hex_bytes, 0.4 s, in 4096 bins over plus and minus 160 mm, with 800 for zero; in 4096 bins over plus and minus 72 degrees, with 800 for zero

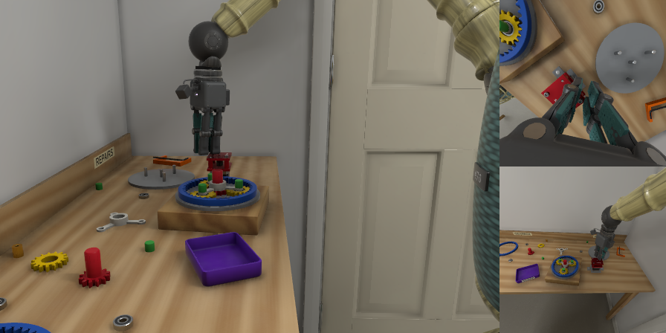R -99 202 967, -4 100 -3, -53 0 85, 13. Camera 295, 0 25 97, 100 0 0

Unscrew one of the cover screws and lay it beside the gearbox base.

7B78977FE7B8808DAAE11
